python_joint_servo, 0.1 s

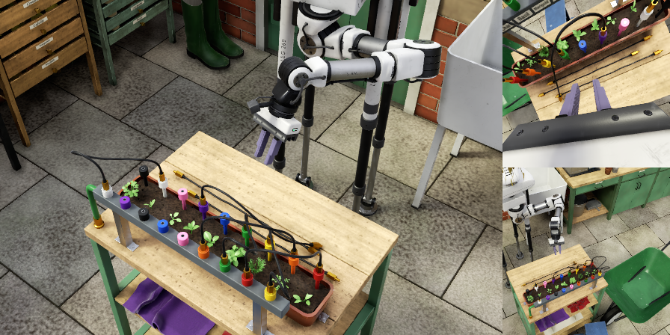R joints -73 106 73 116 79 75 -24, 729 46 1090, 41 -16 -90, -40 -92 -1, 25. Torso joints 639. Base. Camera 1743 504 2199, -63 -30 -72, -43 90 -1
arm.servo_j([-1.275, 1.843, 1.266, 2.025, 1.384, 1.301, -0.420])
arm.gripper.move(0.025)
torso.move(0.639)
base.move(0.000, 0.000, 0.000)

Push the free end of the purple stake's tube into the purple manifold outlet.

arm.servo_j([-1.270, 1.839, 1.298, 1.860, 1.257, 1.491, -0.058])
